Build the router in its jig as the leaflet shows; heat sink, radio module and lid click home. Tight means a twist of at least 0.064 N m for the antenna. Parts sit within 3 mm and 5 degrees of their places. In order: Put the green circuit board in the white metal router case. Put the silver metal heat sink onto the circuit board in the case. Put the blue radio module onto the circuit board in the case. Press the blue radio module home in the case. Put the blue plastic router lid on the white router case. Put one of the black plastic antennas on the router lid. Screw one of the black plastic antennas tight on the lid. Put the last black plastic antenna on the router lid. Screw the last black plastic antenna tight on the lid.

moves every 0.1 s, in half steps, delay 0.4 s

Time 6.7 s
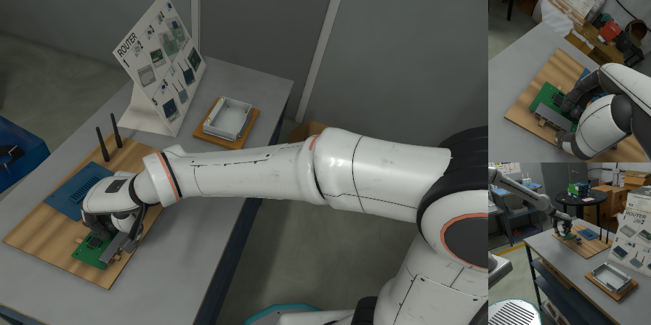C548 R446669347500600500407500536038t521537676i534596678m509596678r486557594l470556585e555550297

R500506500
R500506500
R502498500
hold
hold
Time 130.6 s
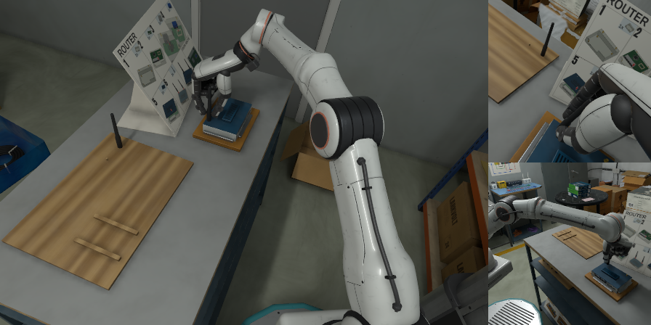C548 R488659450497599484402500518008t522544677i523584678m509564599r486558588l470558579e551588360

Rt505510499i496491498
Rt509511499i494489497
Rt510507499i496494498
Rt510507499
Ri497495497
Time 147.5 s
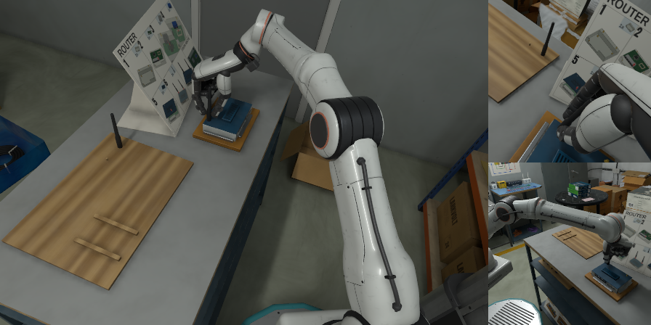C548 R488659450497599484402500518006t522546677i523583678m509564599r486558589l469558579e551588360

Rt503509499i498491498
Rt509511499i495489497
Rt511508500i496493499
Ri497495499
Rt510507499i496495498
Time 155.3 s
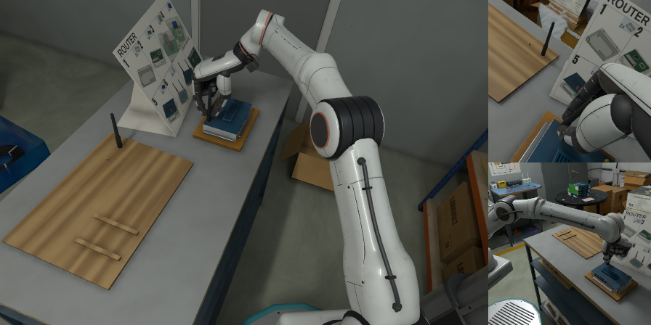C548 R488660450497599484402500520002t521548676i523579678m509564589r486560580l469560572e551587359

R502496498501530496500
R502496500501530494500
R502496500501530494500t505509498i501493497r500501499
R500496498501530494500t505507499i500494498
R502498498500488502500
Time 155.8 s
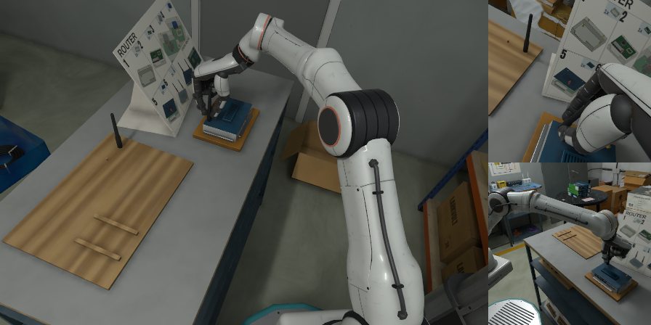C548 R488660450497599484411505546002t519548676i524578678m509564589r486560580l469560572e551578352

Rt505507498
Rt502508498i501492497
hold
hold
R502498498t500504499i500496499
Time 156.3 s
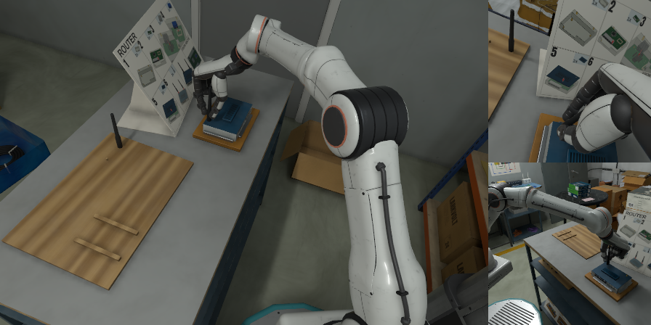C548 R488660450497599484414506551001t523549676i523579678m510564589r486561579l469560572e551576350

Rt500499500i500500501
Ri500501500
Rt500498500i500501500
Rt500498500i499502499
Rt500497500i499502500
R500498498t500499500i499502500
Rt501501500i500502500
Rt500502500i500501500
Ri500503500m500499507r500498506l501498505
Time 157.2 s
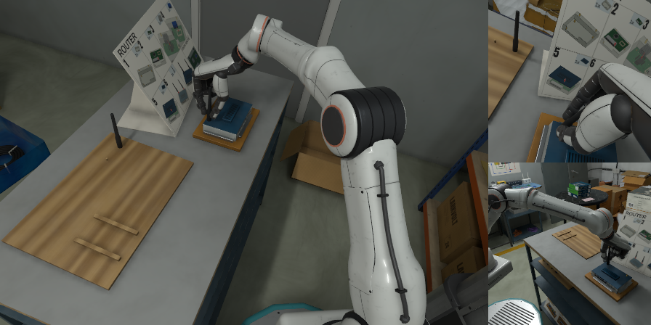C548 R488660450497599484414506551005t522546676i523582678m510564589r486561579l469560572e551576350

Rt499500500m500499506r500498505l500498504
Ri499503500m499499511r500498510l501497508
hold
Rm499500507r500499506l501499506
Rr500500503
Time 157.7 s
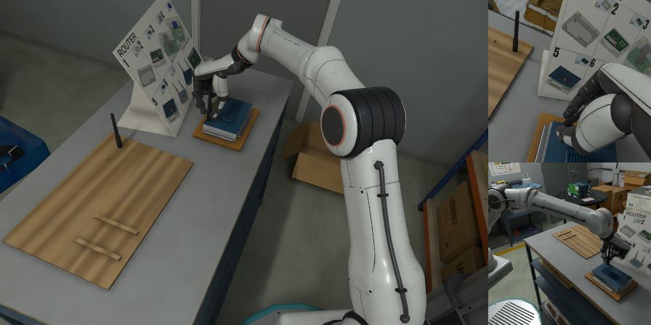C548 R488659450497599484414506551006t522547676i523585678m510562594r486559584l469558576e551576350

R502498498500498500500m500500503r500500503l500500503
Rm500500502r500500502
R500498500500498500500m500500502
R500498500
Rl501500500
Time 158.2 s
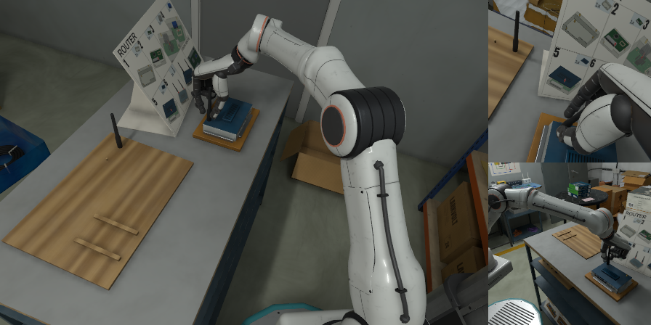C548 R488659450497599484414506550006t522547676i522587678m509562604r486558592l470556583e551577351

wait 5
Rt500504500i501495500
hold
Rt500501500i501495500
Rt499499500i500495500
Ri500495500
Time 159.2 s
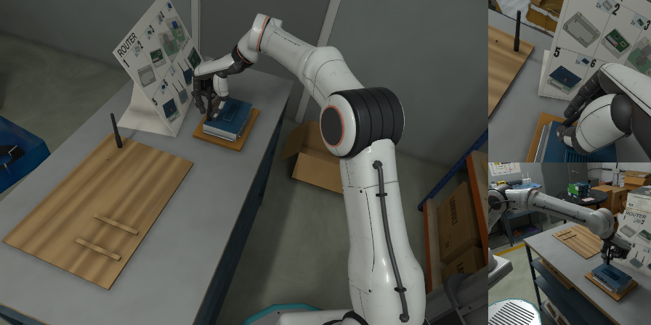C548 R488660450498599483413506550005t522547676i522586678m509562605r486558593l470556584e551577351

Rt500502499i500498499
Rt500506499i501496498m500500498r500500499l500500499
Rt500510498i501493497m500499495r500500496l500500496
Rl501500496
Ri501492498m500500495r500500496l501501496
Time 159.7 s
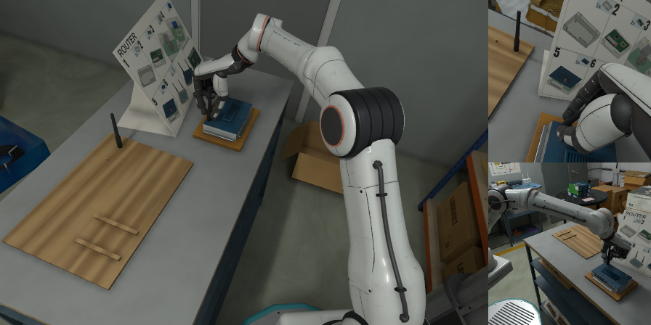C548 R488659450497599484413506550003t521547677i523580679m509562605r486558593l470556584e551577351

Rt501509497m500500495r500500496l501501496
Rr500500496
Ri502491497m500500496r500501496l500501497
Rm500500496r500501496l500501497
Rm500500496r500501496l500501497
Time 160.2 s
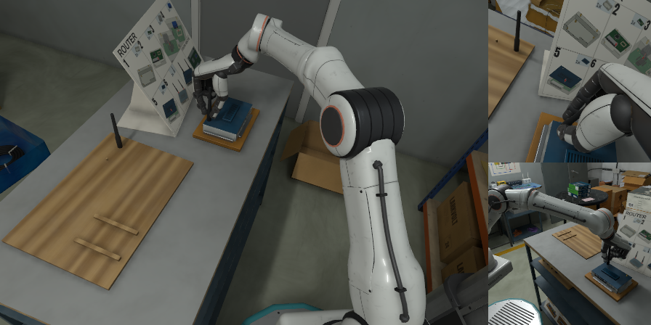C548 R488660450497599483413506550000t521549677i523580678m509562599r486557589l470556580e551577351

Rt501510498i501491497m500500496r499501496l500501497
Rm500501496
Rt501510497r499502498l500501498
Rm500502498
hold
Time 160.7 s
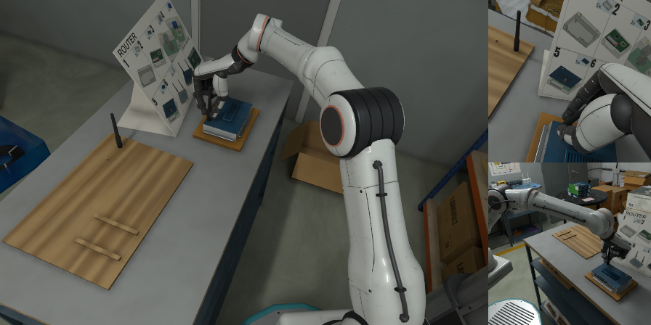C548 R488660450497599484413506550000t522549676i524579678m509562593r486558582l470558574e551577351

Rt500511497i501490497r500502499
Ri501490496
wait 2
R502498498500504500500
R502498498500514498500
R500498498500520498500
R500498498502520498500
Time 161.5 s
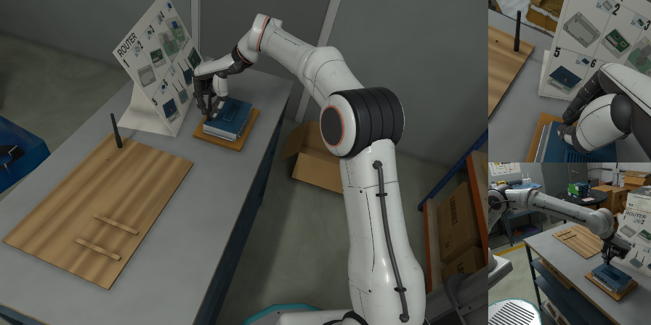C548 R488660450497599483413506550001t521549676i523579678m509564589r486561579l469559572e551577351

R500498498501520496500
R502498498499522496500
R502498500499522496500t503511497
R502498498501520496500
R502498498501520496500
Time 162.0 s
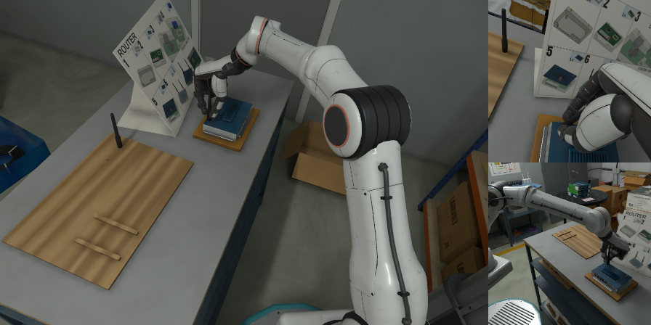C548 R488660450497599484423508563001t520549676i523579678m509564589r486561579l469559572e551573347

R500496498501522496500
R502496498501522496500
R502496498501520496500
R500496498499520496500
R500496500499520496500t505511497
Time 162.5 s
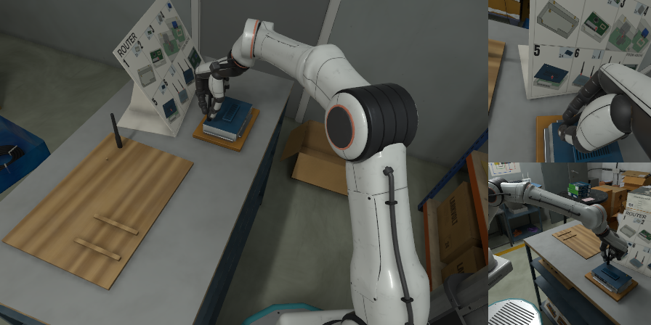C548 R488660450496599483438511577001t519550676i523579678m509564589r486561579l469559572e550570343

R500496500501522496500
R502498498500492502500
R502498498500482502500
hold
hold
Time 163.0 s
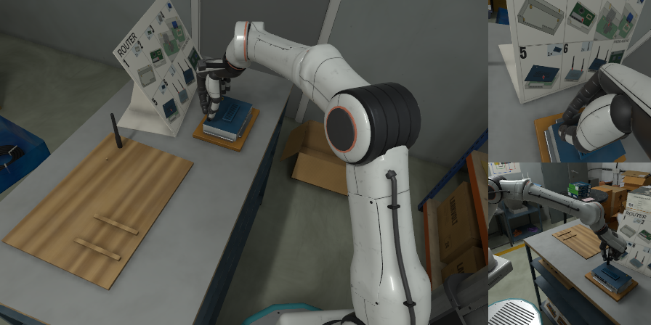C548 R488660450496599484455513588000t520550676i523578677m509564589r486561579l469559572e549568340

hold
Rt500505499i501496499
Rt499500500i500499500
Rt500499500i500501500
R502498498t500499500i499502500
Rt500498500i499502500
Rt500498500i500503500
Rt500498500
Rt500500499
Ri499502500m500500503r500499502l500499502
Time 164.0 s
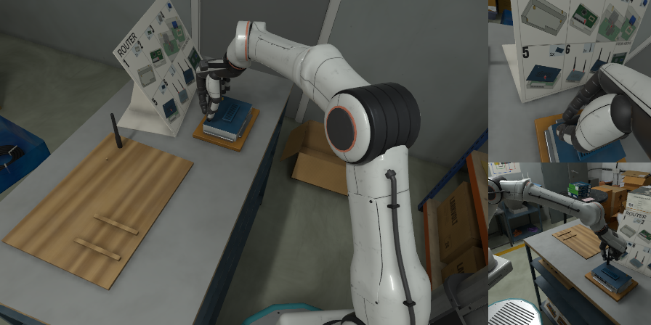C548 R488660450496599483448512584003t523548677i523580678m509564589r486561579l469559572e549569341

Rt499500500i499503500m500497506r500498506l501498505
Rm500498511r500495507l501497508
Ri500502501m500499505r500498508l500499506
Rm500500503r500499506l500500504
Rt499500500m500500503r500501505l501500502
Rm499501505r500500503l501500502
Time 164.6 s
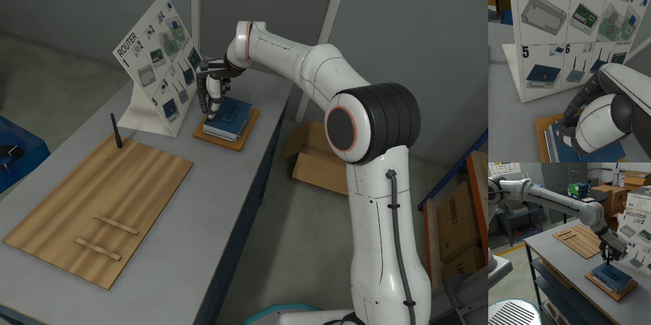C548 R488660450496599483448512584005t522547676i522585678m509562596r486559585l469557577e549569341

R502498500m500500503r500500503l501500502
R504498501m500500503r500499502l500500502
R506498501m500500503
Rl500499501
Rl501499501
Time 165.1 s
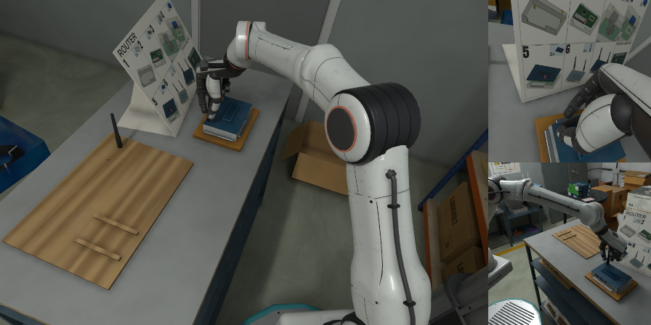C548 R488660450496599483448512584006t521547676i523586679m509562602r486558592l469557582e549569341

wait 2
Rt500504500i500494499
hold
Rt500504500i500494500
Rt500504499i500496499
Rt502516495i503485494m500500497r500501497l500500498
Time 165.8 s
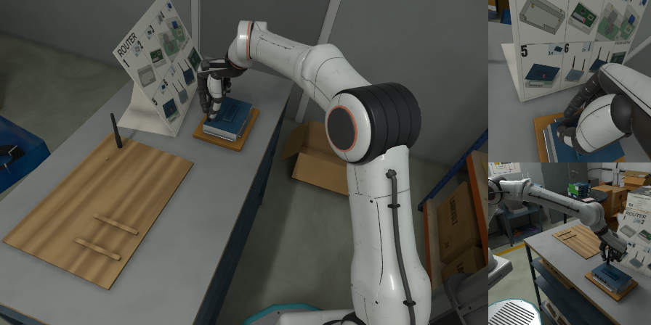C548 R489660450496599483448512584005t521547676i523585678m509562605r486557594l470555584e550569342

Rt503527490i505475489m500500495r500500496l501500496
Rt503529488i505472487r500500496l501501496
Rt503529489i504472488m500500495r500500496l501501496
Rm500500496r500500496l501501496
Rm500500496r500501496
Rt505528489i497478489m500500496r500501496l500501497
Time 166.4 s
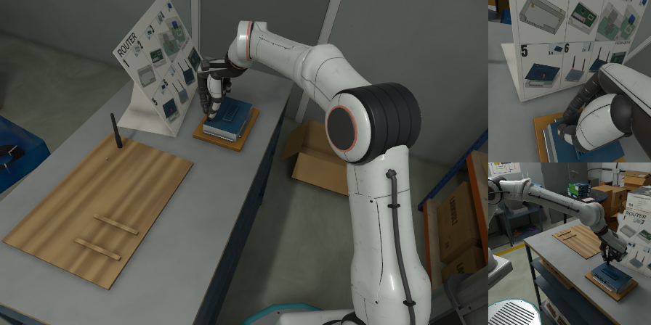C548 R489660450496599483448512584000t522551676i524580678m509562601r486557591l470556581e550569342

R502498502t506526490i497484492m500500496r499501496l500501497
Rt506526490m500500496r499501496l500501497
R505496505m500500496l500501497
Rm501500496r500502498
hold
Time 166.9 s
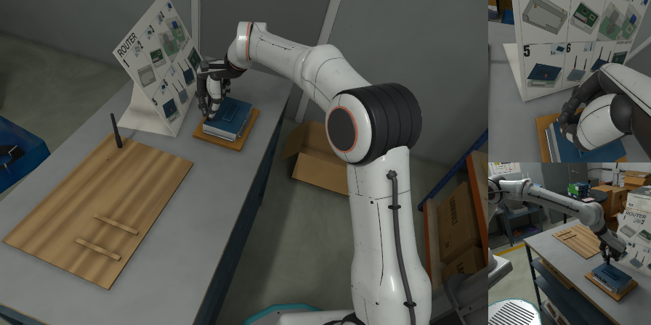C548 R488660449496598483448513584000t518555675i529568674m509563596r486558584l470557576e549569341

Rt509525491i502485492m501500497l500501500
Rt508514495i500496497m501499500r500499502l501499502
Rt506495500i496514502m500500503r500499506l501498507
Rt503481502i493528505m500499507r500498512l501496508
Rt501477502i495530505m500499507l500498508
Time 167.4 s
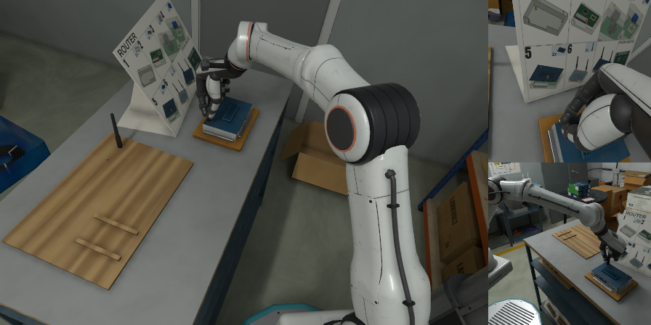C548 R487660449494598481448513584000t515555675i527568674m509564594r486559581l469559572e550569342

Rt500485502i494535506m500499508r500499506l500499505
Rt500496500i493530503m500500507
Ri498504500m500500505l501500502
Ri500494500
Ri501491500m500499502
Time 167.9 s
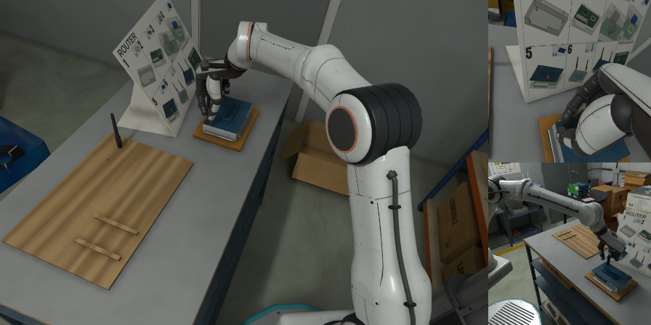C548 R488659450495598483448512584019t521536676i524591677m509563599r486557592l470555582e550569342

hold
hold
R500498502
Rt500501500
R500498502
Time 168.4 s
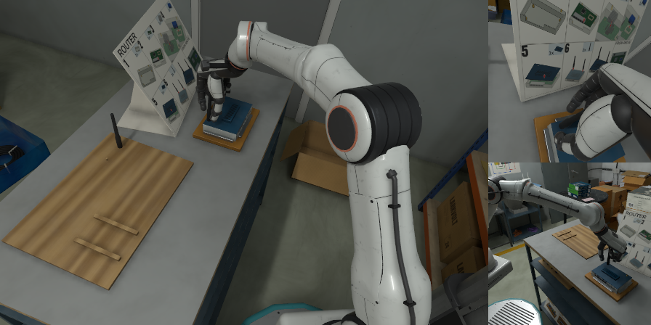C548 R489660450496599483448512584024t521535676i521600678m509562605r486557593l470555585e550569341

hold
hold
hold
Rt500503500i500495500
hold
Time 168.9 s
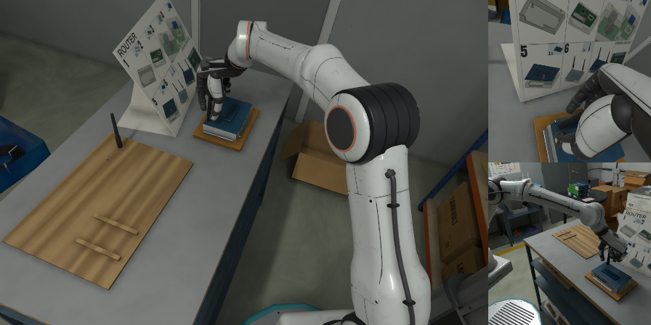C548 R488660451496599483448512584023t521536676i521599678m509562605r486557593l470555585e549569342

Rt500503500i500495500
Rt500503501i500495500
Ri501495500
Rt500504500i501494500
Rt500506500i501494500
Rt500506500i500495500
Rt500505500i500495500
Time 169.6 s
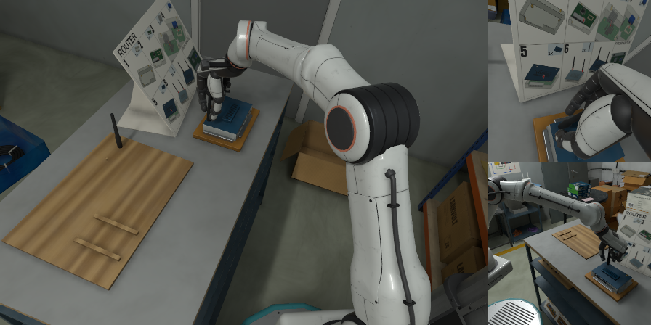C548 R488660451496599483448512584016t522540677i522592679m509562605r486557593l470555585e549569342

Rt500505500i500495500
Rt499506500i500494500
Rt499500500i500494500
Rt500507498i501494498
Rt502519493i503483493m500500497r500501497l500501497
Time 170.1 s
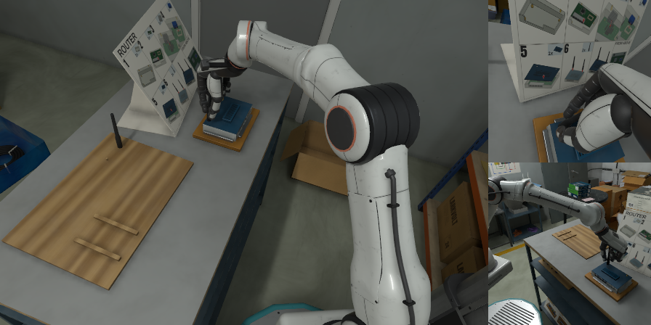C548 R488660451496599483448512584004t522547677i523584679m509562605r486557593l470555585e549569342

Rt503530489i505474488m500499495r500500496l501500496
Rt504533487i506470486r500500496l501501496
Rt503532488m500500495r500500496l501501496
Rt503529489i505473489m500500495r500500496l501501496
Rt502522493i503481493r500501496l500501497
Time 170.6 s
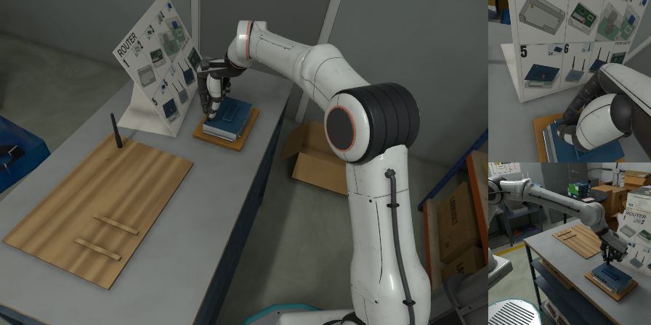C548 R488660451496599483448512584000t522550677i523580678m509562603r486557592l470556583e549569342

Rt502515495i502487495m500500496r499501496l500501497
Rm500500496r499501496l500501497
R502496500500506500500m500500496r499501496l500501497
R502496500500514500500m500500496r500501497l500501497
R502496498500520500500
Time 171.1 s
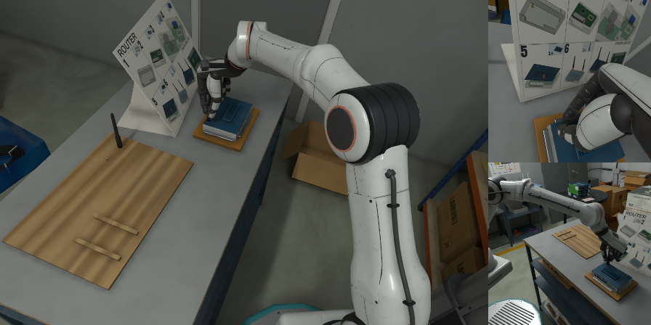C548 R488660451496599483448512584000t521550677i523580678m509561596r486558585l470557577e549569342

R502496498500524500500m500502498r500502498l500501499
R502496498500524500500
R502496500502522500500t504518495i503484495m500502499r499502499
R502496500502520498500t504520494i503482494
R502498500500518498500t505522493i503481493
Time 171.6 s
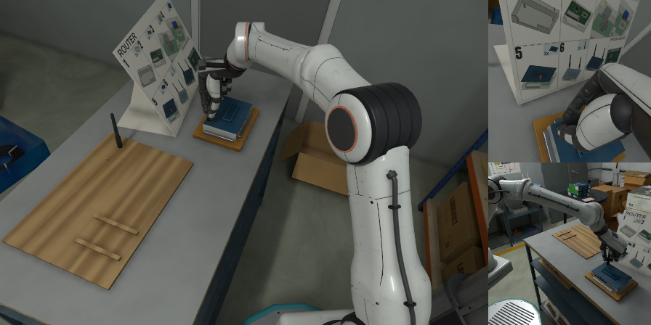C548 R488660451494598484458512590000t521550677i523580678m509562591r486559580l469559573e549568340

R502498500500516500500t506524492i503479492
R502498500502516500500t507527490i504476490
R502496500502516498500t507530489i504474489
R502496498500516498500t508533487i505472487
R504498499500516500500
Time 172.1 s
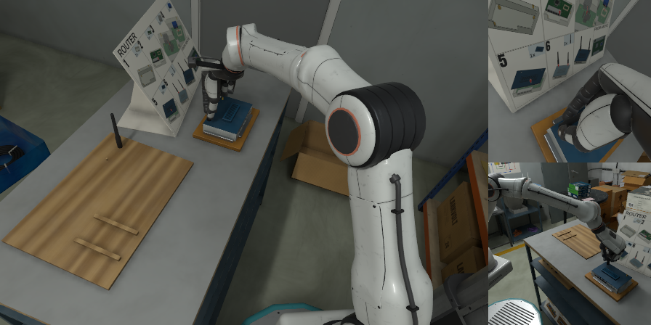C548 R488660451491598485476512596001t519550677i523579678m509564589r485560579l469560572e548567338

R504498499500516500500t510532488
R504496499500516498500t510529490i504475490
R504496499500516498500t511532488i505473488
R504498497500514498500
R504498497500514498500t513533488
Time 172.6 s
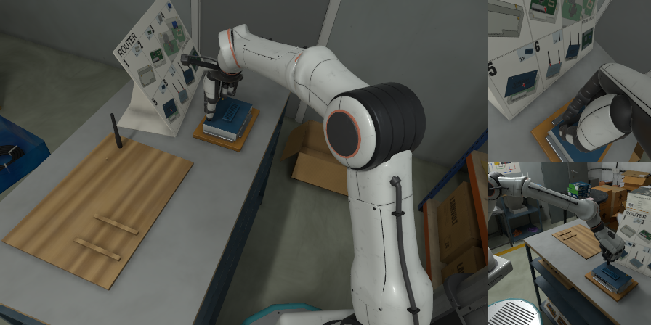C548 R488660451488598487491512599000t517550676i523578678m509564589r485560579l469560572e547566336

R504498499500510500500
hold
R502496500
Rt514532487i503472487
hold
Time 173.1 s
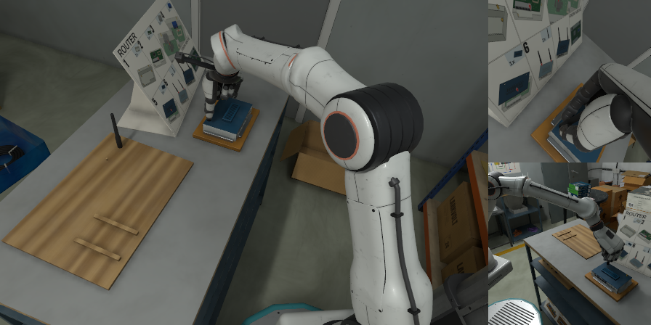C548 R489660451487599489505512599000t517551676i526578678m509564589r485560579l469560572e546566336

hold
R504498499500502498500t516532487i505474488
hold
hold
R504496499500500500500
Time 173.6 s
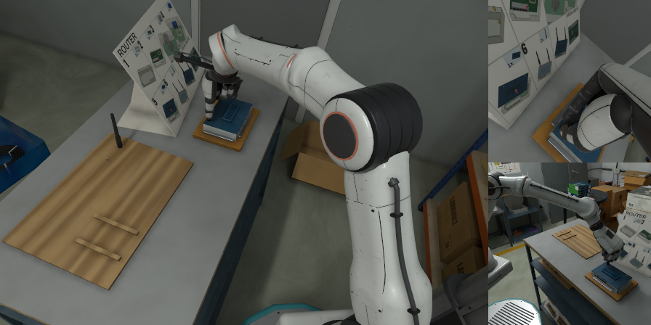C548 R488660451487598489505512599000t516551676i523578678m509564589r485560579l469560572e546566336

Rt517532488
hold
hold
Rt518533487
hold
Rt511520494i502484494
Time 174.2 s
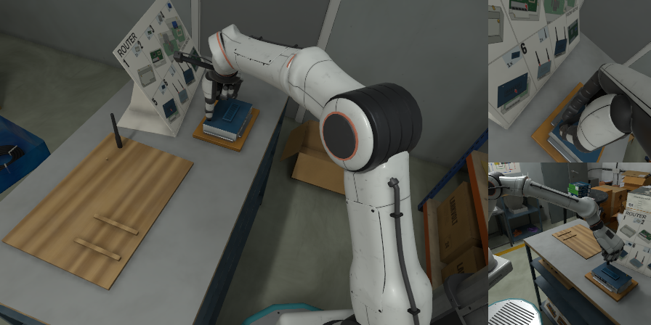C548 R488660451487599489505512599000t517550676i524578678m509564589r485560579l469560572e546566336

Rt501503499i500497499
Rt500499500i500501500
Rt500499500i500502500
R504498497t501499500i500502500
Rt500499500i499502500
Rt501494500i498508500m500498504r500499502l501498503
Rt503488499i497516499m500499505r500499505l500498504
Rt503489500i498516500m500498510r501496507l501497508
Rt502493500i499510500m499500507r500498509l500499505
Rm499501506l500501504
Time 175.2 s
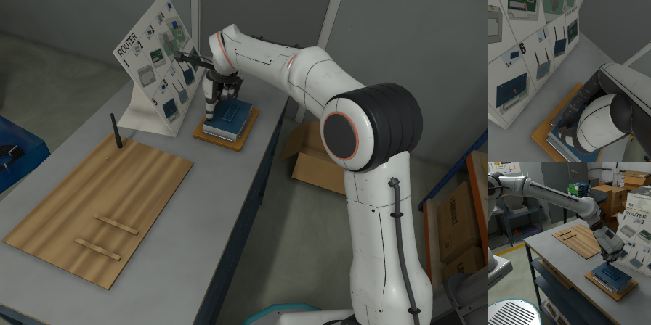C548 R489660451487599489506512599006t517546677i523583678m509564590r485560580l469559573e546566336

Rt501499500m500500503r500501505l501500502
Rt501500500m500500503r500500503l501500502
Rm500500503
Rm500500503r500500502l500499502
Rr500500501
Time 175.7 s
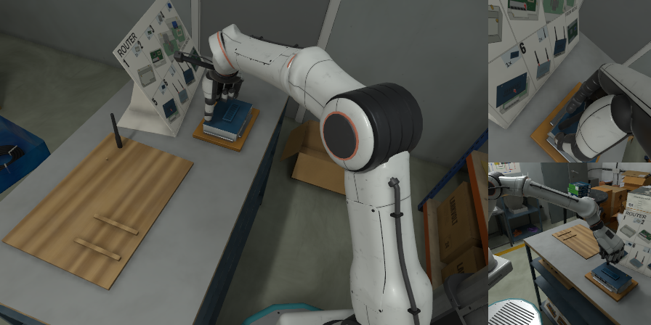C548 R489660451487599489506512599025t520535676i522599678m509563601r486557591l469557581e546566336

Rm500500502
Rl501499501
hold
R505494497
R518484496
R530464496
R531440494
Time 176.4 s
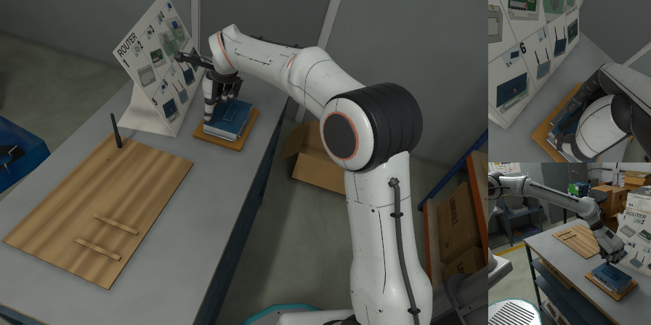C548 R489660451487599489506512599024t521535676i522599678m509562605r486557594l470555584e546566336

R523418491
R508404490
R498396488
R493394487500498500500
R486400482502498498500
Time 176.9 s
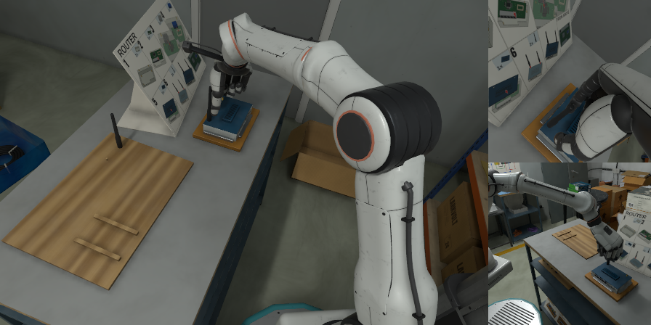C548 R495648450487599489506512599024t521535676i522599678m509562605r486557594l470555585e550562331

R469406470504500497500
R448424456504500497500
R430452445505498497500
R418478437507498496500
R413492434507500496500
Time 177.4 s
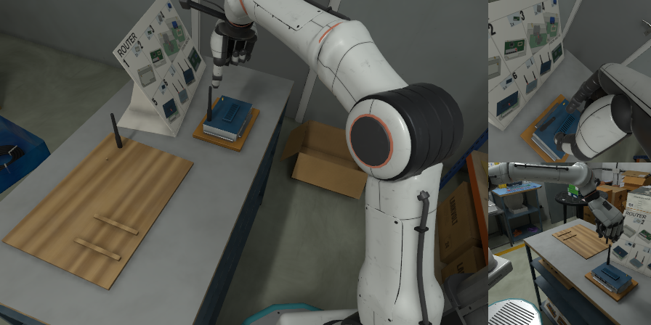C548 R492621446488599491506510599024t521535676i522599678m509562605r486557594l470555584e551559326

R413500434507500496500
R413506436507498496500
R415516442507498496500
R418538458505500497500
R423560473504500497500
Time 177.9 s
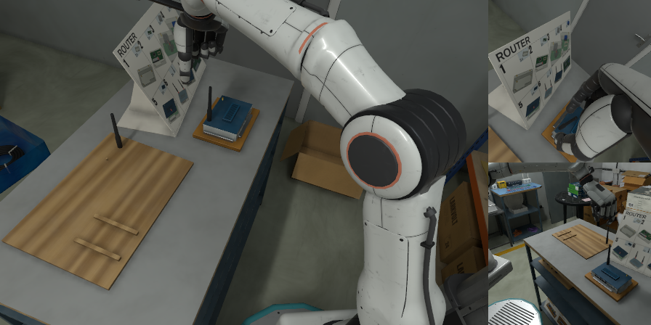C548 R471615430491600498506502600024t521535676i522599678m509562605r486557594l470555584e546557318

R437576490504500499500
R447584501504500499500
R450588506
R453588510504498501500
R459578508504498501500
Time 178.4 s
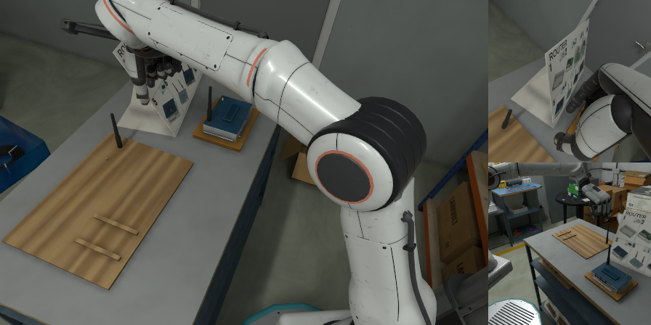C548 R449627421494600504506496600024t521535676i522599678m509562605r486557594l470555584e535561318

R468562504
R476544505502500502500
R488524502
R496508499
R502500498
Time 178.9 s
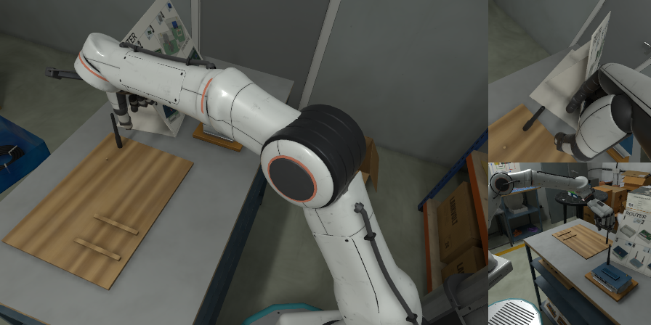C548 R437649423496600506505494600024t521535676i522599678m509562605r486557594l470555584e524570324

hold
hold
hold
hold
R504496499
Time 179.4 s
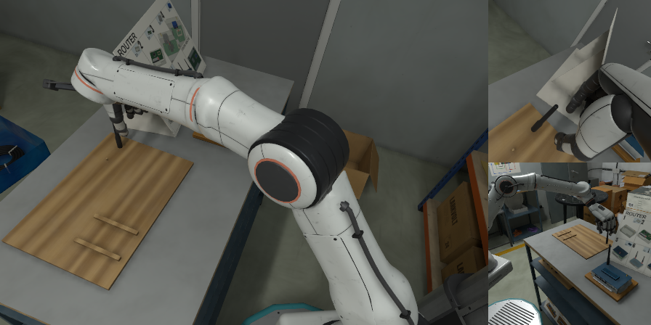C548 R435653424495600507505493600024t521535676i522599678m509562605r486557594l470555584e523571324

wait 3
R488502500
R474508501502502500500
R467514501
R469512498
R475508499
R482504500
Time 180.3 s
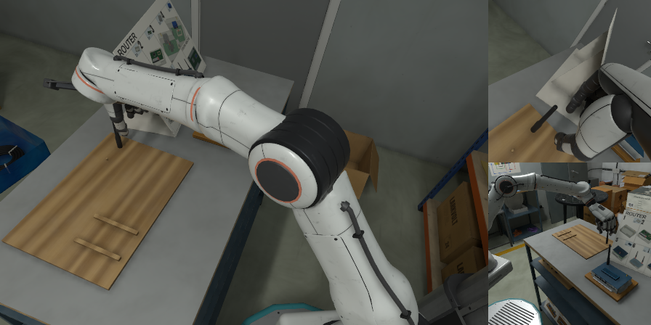C548 R432654425495600507505493600024t521535676i522599678m509562605r486557594l470555584e521573325

R492502500
R498498498
hold
hold
Rt500502500i500498500
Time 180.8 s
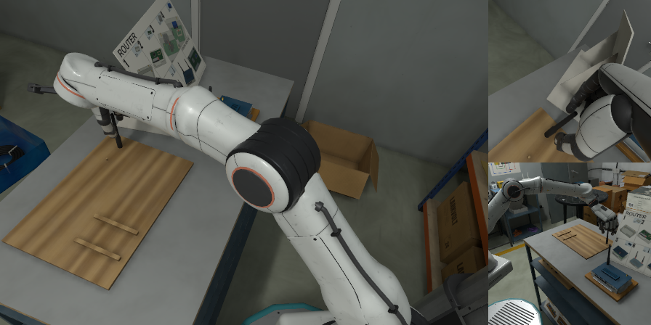C548 R426657425496600508506493600024t521535676i522599678m509562605r486557594l470555584e516579327

Rt500504500i500496500
Rt500504500
Rt500504500i499496500
Rt500503500i499496500
Rt500503500i500496500
Rt500503500i500495500
Rt500503500i500495500
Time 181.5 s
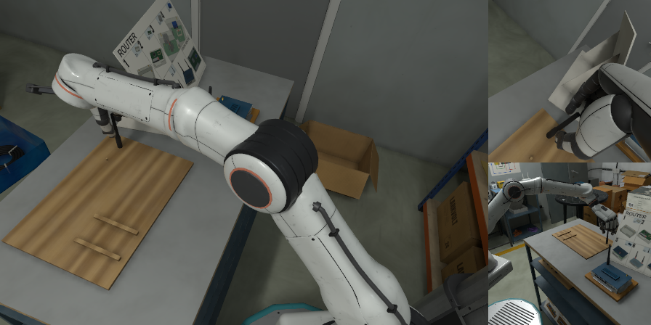C548 R426657425495600508506493600019t521539676i522596678m509562605r486557594l470555584e516579327

Rt500503500i500495500
Rt500503500i501495500
Rt500503500i501495500
Rt500503500i501495500
Rt499504500i500495500
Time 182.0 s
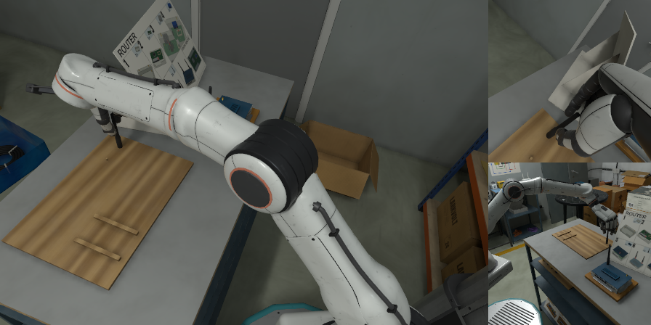C548 R426657425495600508506493600011t522543676i522589678m509562605r486557594l470555584e516579327

Ri500495500
Rt500504500i500495500
Rt500504500i500495500
Rt500501500
Rt501502499i501496498m500500499r500500499
